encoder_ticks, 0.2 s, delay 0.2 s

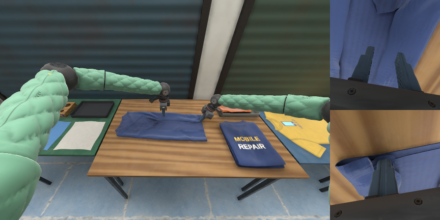R joints 83 51 -110 91 103 -52 -56, 805 -292 822, 0 34 -94, -100 2 0, 0. L joints 92 24 -112 92 90 -68 -22, 804 10 901, 0 0 -100, 100 0 0, 35. Torso joints 749. Base. Head 0 41. Camera 151 -3 1515, 75 0 -67, 0 -100 0
2993,2624,799,3085,3214,1454,1411,0,3092,2317,771,3091,3077,1274,1797,35,749,0,0,2048,2049,2517

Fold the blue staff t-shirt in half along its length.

2992,2635,801,3101,3206,1453,1419,0,3092,2317,771,3091,3076,1274,1797,35,750,0,0,2048,2049,2516
